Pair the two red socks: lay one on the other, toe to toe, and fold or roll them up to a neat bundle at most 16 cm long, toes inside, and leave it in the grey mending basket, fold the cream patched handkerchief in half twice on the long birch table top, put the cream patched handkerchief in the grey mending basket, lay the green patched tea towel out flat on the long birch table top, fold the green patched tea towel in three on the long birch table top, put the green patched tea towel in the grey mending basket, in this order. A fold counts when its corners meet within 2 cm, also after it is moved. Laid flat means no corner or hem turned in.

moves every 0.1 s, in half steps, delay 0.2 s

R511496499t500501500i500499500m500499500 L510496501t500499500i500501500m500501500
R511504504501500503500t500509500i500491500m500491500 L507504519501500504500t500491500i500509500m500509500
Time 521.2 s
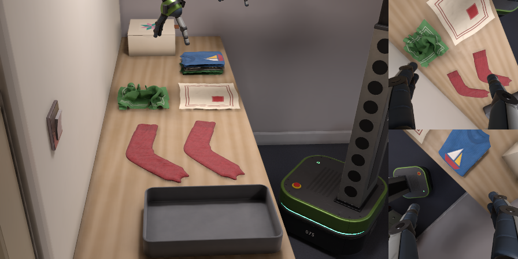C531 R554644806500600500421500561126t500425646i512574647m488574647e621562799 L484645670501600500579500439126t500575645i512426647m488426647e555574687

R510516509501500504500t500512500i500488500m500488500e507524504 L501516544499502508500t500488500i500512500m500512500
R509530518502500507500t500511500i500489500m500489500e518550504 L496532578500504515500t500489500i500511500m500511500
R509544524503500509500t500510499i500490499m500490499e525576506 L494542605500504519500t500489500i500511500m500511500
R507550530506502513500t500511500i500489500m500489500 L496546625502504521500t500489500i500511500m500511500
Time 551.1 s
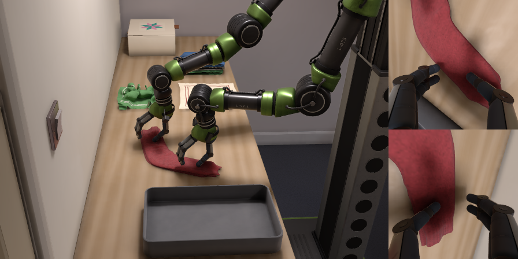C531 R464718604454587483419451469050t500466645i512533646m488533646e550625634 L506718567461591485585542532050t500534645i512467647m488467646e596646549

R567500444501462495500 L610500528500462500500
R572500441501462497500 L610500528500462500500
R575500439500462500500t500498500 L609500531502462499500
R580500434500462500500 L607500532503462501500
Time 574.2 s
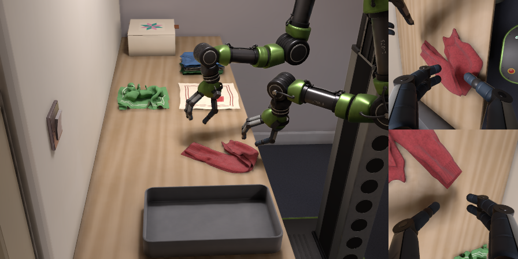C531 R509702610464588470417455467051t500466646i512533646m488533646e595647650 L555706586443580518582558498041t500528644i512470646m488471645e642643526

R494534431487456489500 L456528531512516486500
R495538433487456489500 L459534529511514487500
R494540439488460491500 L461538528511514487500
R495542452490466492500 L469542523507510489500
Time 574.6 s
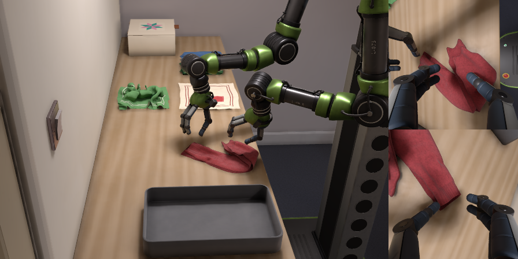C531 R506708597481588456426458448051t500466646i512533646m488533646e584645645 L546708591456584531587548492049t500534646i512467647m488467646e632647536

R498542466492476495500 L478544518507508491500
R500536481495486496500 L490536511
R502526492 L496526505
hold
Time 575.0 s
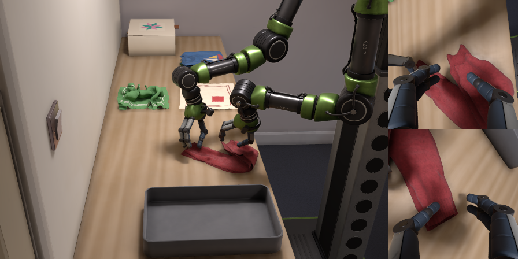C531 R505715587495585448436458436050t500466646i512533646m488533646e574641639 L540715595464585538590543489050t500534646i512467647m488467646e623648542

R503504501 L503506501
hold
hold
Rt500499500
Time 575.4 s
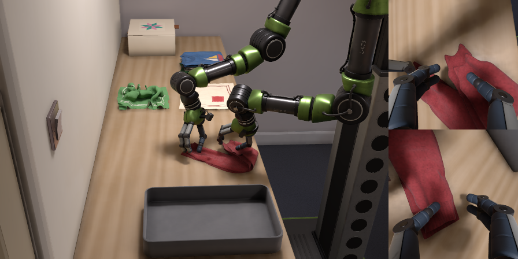C531 R505718586497585447437458435050t500466645i512533646m488533646e572639638 L539718596465585539590542488050t500534646i512467647m488467646e621648542

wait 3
Rt500498500 L500500500
hold
Lt500502500
R503504501 L502504499
R503506501
Rt500498501 L503506501
R500504500
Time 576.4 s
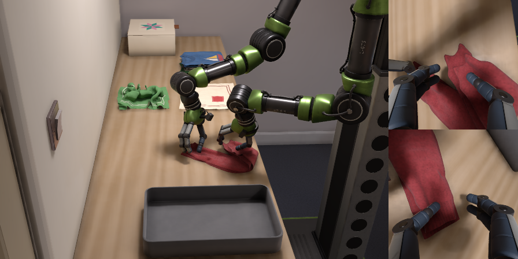C531 R505718586497585447437458435050t500466645i512533646m488533646e572639638 L539719596465585539590542488049t500534645i512467647m488467646e621648542

Lt500502501
Rt500496501 Lt500503501
hold
Rt500496501
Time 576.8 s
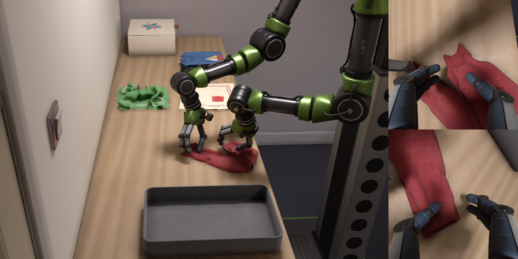C531 R506719586498585447437458435049t500467645i512533646m488533646e571639638 L539719596465585539590542488048t500533645i512467647m488467646e621648543

Rt500495501 Lt500504501
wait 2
R501504502t500495501 Lt500505501
R503506510499502503500 L504504502
R509506523499506503500 L509506507499504503500
R514506543499512503500t500494501 L515506514501506502500
R521506559500518500500 L522506522501508502500
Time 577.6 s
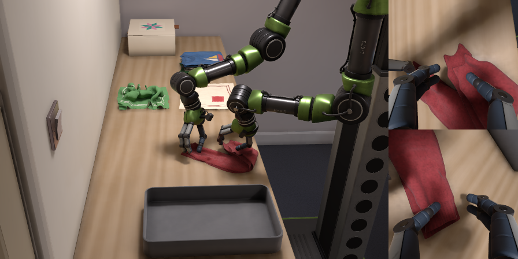C531 R505719587497585447437458435049t500468645i512533646m488533646e571639638 L539719596466585539590542488049t500533645i512467647m488467646e621648543

R527506573500520500500t500492501 L527504526500508500500t500506501
R531504577500522500500t500491501 L530504527498510501500
R534504577498522501500 L530504527500510500500t500507502
R539504577500520500500t500490501 L532504527501510502500t500508502
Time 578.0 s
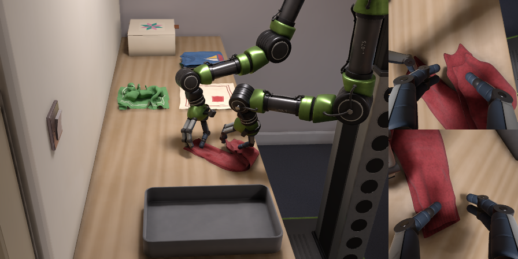C531 R508719596492585448431458442048t500468645i512533646m488533646e578643643 L543719599467585541589542484048t500532645i512467647m488467646e621648542

R542506575500520500500 L532504527501510502500t500508501
R545506576500520500500 L532506527500510500500t500509501
R548506574500522500500t500490501 L532506527500510500500
R550506573500522500500 L534506526500510500500
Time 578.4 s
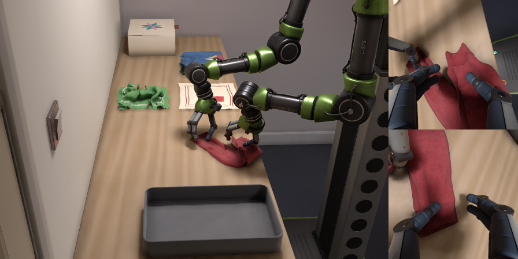C531 R514719609486585449424458451049t500467645i512533646m488533646e589646649 L547719603469585542588542479048t500532646i512467647m488467646e622648541

R548506565501518502500 L533506525t500509501
R544506555501516502500t500490501 L528506520501506502500
R532500539 L521500516t500509500
R521492524500506500500t500490501 L512492509500504500500t500510500
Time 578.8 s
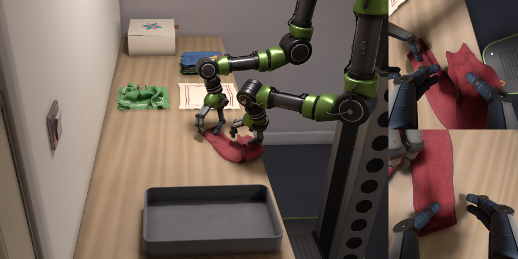C531 R521719620480585451419458460049t500467645i512533646m488533646e601648653 L552719607472585544587542474049t500533646i512467647m488467646e623648540

R510476513500504500500 L508476505500502500500
R504460507501504502500 L505462501499498503500t500509500i500497500m500497500
R499450510505508504500t500497500 L511456498497490506500t500510500i500492500m500492501
R499452517509516507500t500505499 L517462497494482513500t500502500
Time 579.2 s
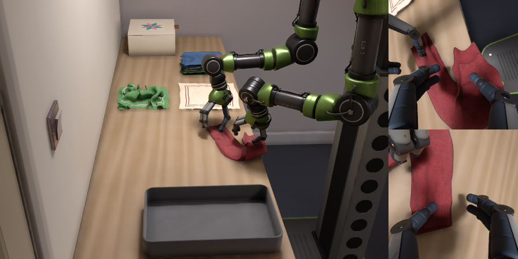C531 R524717625478585452417458463057t500459646i512533646m488533646e607649654 L554717609472585544586542472057t500541646i512467647m488467646e623648539

R497458527513522506500t500508499 L525474495490474518500t500498500m500495500
R497466534516528507500 L529484494487468522500t500495500
R492468537517532509500 L531492493485464523500
R491472540518532510500t500502500 L529494494485464525500m500499500
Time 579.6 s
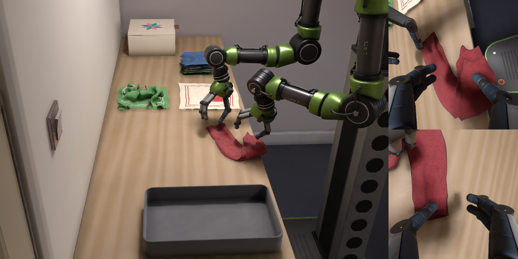C531 R523709628471587459415457469053t500463646i512533646m488533646e610649655 L557711608462585537586547480067t500545646i512460647m488460647e627648535

R491470540518532510500 L529496494485464525500
R491470540518532510500 L529494494485464525500
R493472539518534510500 L531496493485464525500
R494472541518532510500 L532498495485464525500
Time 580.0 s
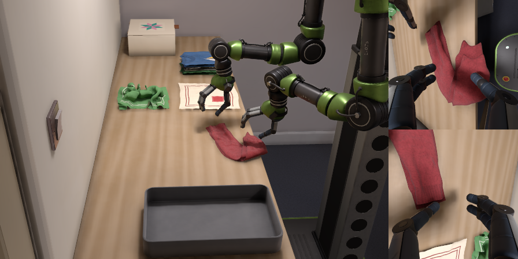C531 R522704635460588475413455481051t500465645i512533646m488533646e614648655 L561710607444580519581558493065t500542646i512460647m488459647e628646528

R502470550515528510500 L534508498488468526500
R512466560513520511500 L538520501492474526500
R521470562510512508500 L535528505494484522500
R523474554506506506500 L531530505497492518500
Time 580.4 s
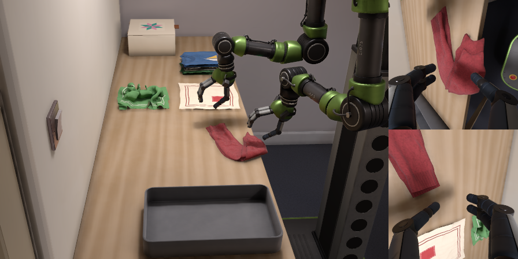C531 R520699643452587492413451492051t500466645i512533646m488533646e617648656 L566710606430572499572570503065t500542646i512460647m488459647e624646526

R520484537 L521522504
hold
R503498505501500502500
R500500500 L500502500
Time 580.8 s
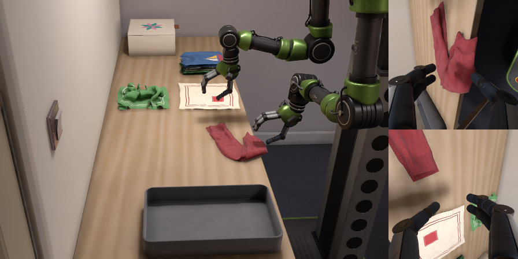C531 R524695652449586496415449494051t500466645i512533646m488533646e623648655 L570714606424564494564577505065t500542646i512460647m488459647e620647526

hold
hold
hold
hold
hold
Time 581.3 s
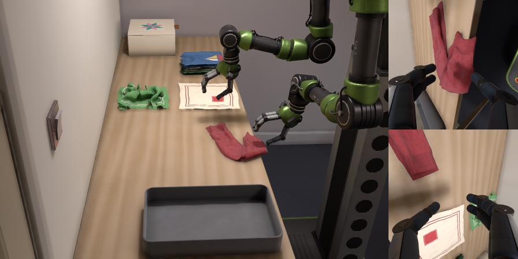C531 R524695652448585496415448493051t500466645i512533646m488533646e623647655 L570715606424564494564577505065t500542646i512460647m488459647e620647526

L500500500
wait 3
L508516505
L512534509
L512556512
L502566511
L481558504
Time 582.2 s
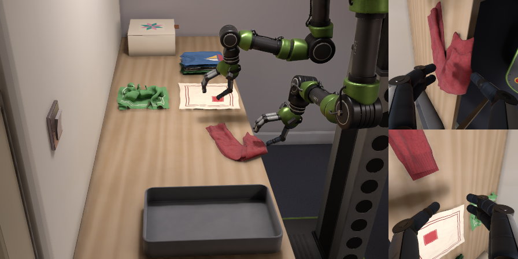C531 R524695652448585497415448493051t500466645i512533646m488533646e623647655 L571717607424564494564577505065t500542646i512460647m488459647e620647527

L462538499t500496500i500504500m500504500
L456518496t500495500i500505500m500505500
L463504496i500505500m500505500
L478498499t500495500i500505500m500505500
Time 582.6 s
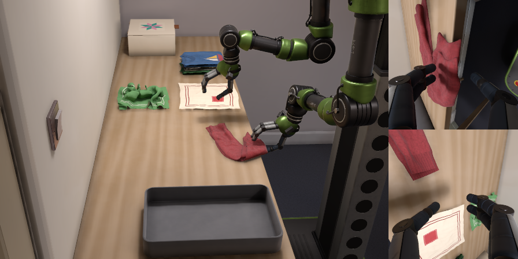C531 R524695652448585496415448493051t500466645i512533646m488533646e623647655 L569727608424564494564577505064t500542646i512460647m488460647e619648532

L493496500t500495500i500505500m500505500
L503494501t500495500i500505500m500505500
L507494500t500494500i500505500m500505500
L507494500t500494500i500506500m500505500
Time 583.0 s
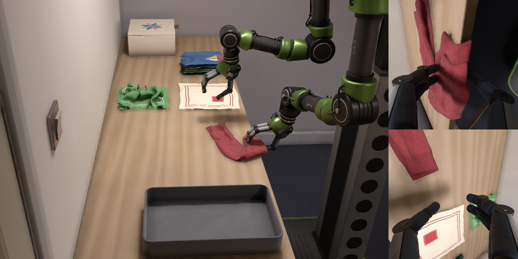C531 R524695652448585496415448493051t500466645i512533646m488533646e623647655 L564727608424564494564576505052t500535646i512466647m488466647e620648533

L507494500t500494500i500506500m500505500
L507494500t500494500i500506500m500505500
L507494500t500494500i500506500m500505500
L506494499t500494500i500506500m500505500
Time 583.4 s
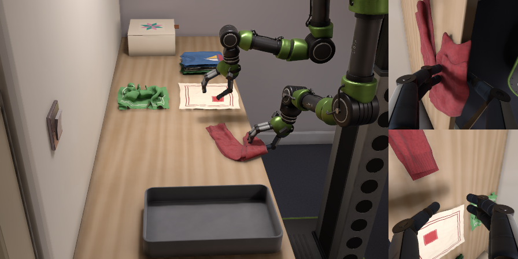C531 R524695652448585496415448493051t500466645i512533646m488533646e623647655 L565726608424564494564577505040t500529646i512472647m488471647e620648533

L506494499t500494500i500506500m500505500
L506494499t500494500i500506500m500505500
L507496500t500494500i500506500m500505500
L507496500t500494500i500506500m500505500
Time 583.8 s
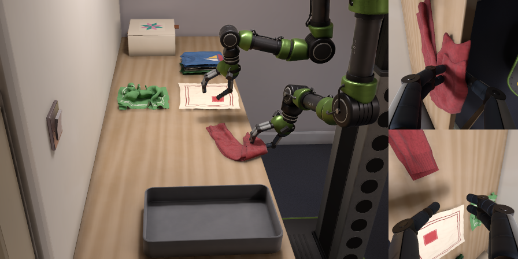C531 R524695652448585496415448493051t500466645i512533646m488533646e623647655 L566725608424564494564577505026t500522646i512479647m488477647e620648532

L507494500t500494500i500506500m500505500
L507494500t500494500i500506500m500505500
L507494500t500494500i500506500m500505500
L507494500t500500499i500506500m500506500
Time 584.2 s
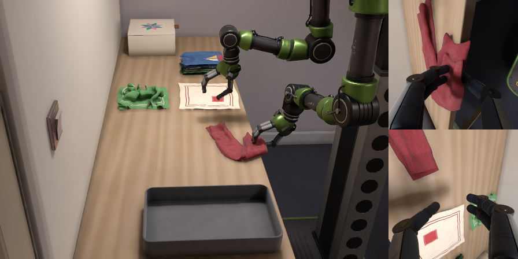C531 R524695652448585496415448493051t500466645i512533646m488533646e623647655 L567725608424564494564577505014t500515646i512486647m488482647e620648532

L506494499i500506499m500506499
L504494500i500507499m500506499
L502488499t500501500i500506499m500505500
L492470498499500498500i500506500m500504500
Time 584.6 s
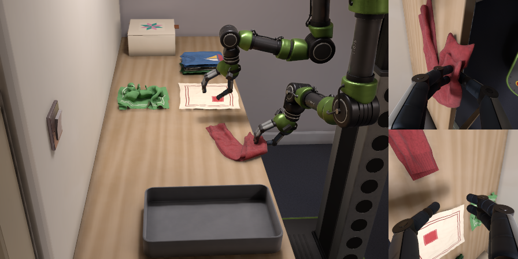C531 R524695652448585496415448493051t500466645i512533646m488533646e623647655 L568724608424564494564577505005t500512645i512492647m488489647e620648531

L477448500500498496500m500504500
L455432503500492493500m500505500
L436428510502482492500m500505500
L420440517501470490500m500506500
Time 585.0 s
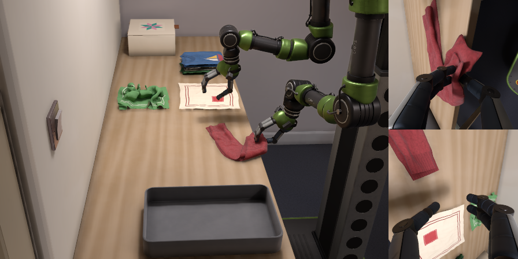C531 R524695652448585496415448493051t500466645i512533646m488533646e623647655 L566719608424565494565576505002t500514646i512497647m488493647e620647530

L411456522501460490500t500493498i500506497m500504498
L405478528503456489500t500484493i500513493m500511494
L405496528504454491500t500475487i500520489m500517490
L417512524503458494500t500474486i500521488m500518489
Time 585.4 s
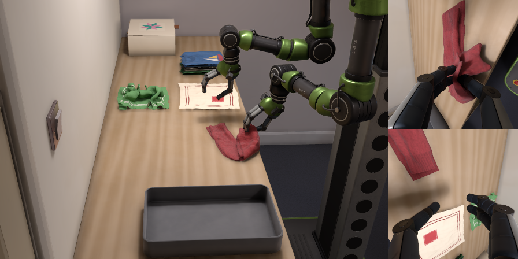C531 R524695652448585497415448493051t500466645i512533646m488533646e623647655 L554709610430570484568572515000t500515646i512498648m488497647e619648539

L431524517501464495500
L461534509502478496500t500476487m500517490
L486540504502488499500
L504532500502496499500t500484492i500511493m500508494
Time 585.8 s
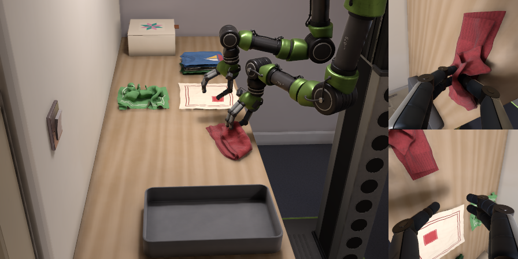C531 R524695652448585496415448493051t500466645i512533646m488533646e623647655 L539710614440573468565568533000t500512645i512499647m488498646e610648554

L509520499t500498498i500494498m500493499
Lt500509501i500483500m500482501
L504500500t500512501i500480500m500481501
L502496499t500512502i500483501m500485502
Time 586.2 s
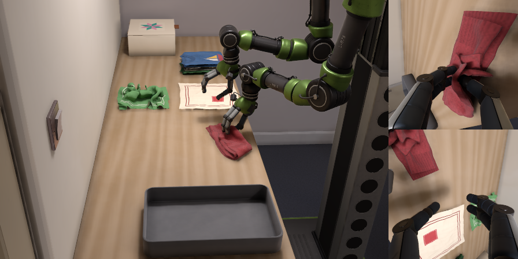C531 R524695652448585496415448493051t500466645i512533646m488533646e623647655 L538716615442574466564567537000t500511644i512497646m488496645e607647557

L502494499t500505501i500492501m500494501
L505494501i500498500
L512492505
L525492511i500501500
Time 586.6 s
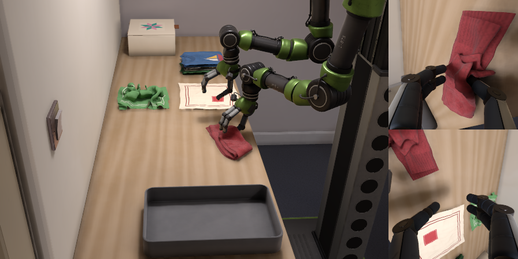C531 R524695652448585496415448493051t500466645i512533646m488533646e623647655 L538716615442574466564567537027t500523645i512478647m488478647e607647557

L536492518t500504500i500496500m500496500
L542490519502502499500t500512500i500488500m500488500
L543484514502506496500t500511500i500489500
L532470495507516491500
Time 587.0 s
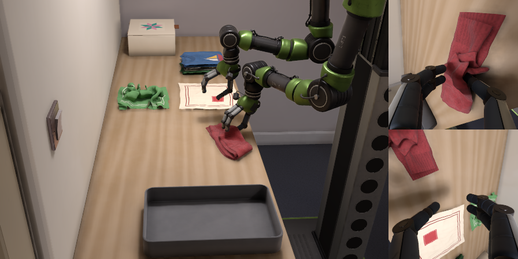C531 R524695652448585496415448493051t500466645i512533646m488533646e623647655 L541715616442574466564567537028t500523646i512478647m488478647e608647557

L520456474511526487500
L508446455516534484500
L503442447518538483500
L498442441518540483500
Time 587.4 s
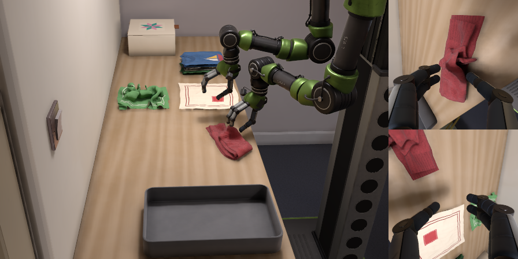C531 R524695652448585496415448493051t500466645i512533646m488533646e623647655 L547711617443578473570563534049t500534646i512468647m488467647e611648553

L492448435517540481500
L481456425516540484500
L474466420516538484500
L474474429514534489500
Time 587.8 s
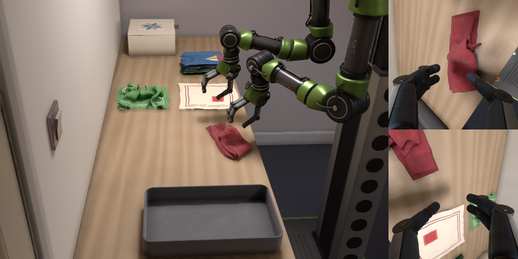C531 R524695652448585496415448493051t500466645i512533646m488533646e623647655 L546701608448585494583552523050t500534646i512467647m488467647e618649542

L480482447509526492500
L491490468
L496496486502506499500
R503498501
